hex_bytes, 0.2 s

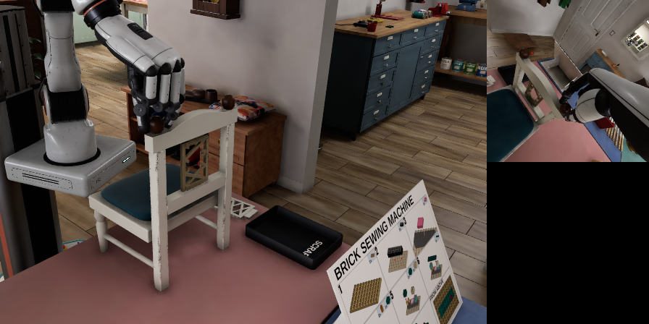R -150 314 815, 0 100 -1, 97 0 -25, 0, tips 4 52 177, 38 84 178, 10 62 99, -14 58 89, -31 58 79. Base. Camera 1460, 2 44 90, 100 -5 0

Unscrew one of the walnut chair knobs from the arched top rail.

800800800800800800FE57AE792810841867819800800800800800800800800800800800800
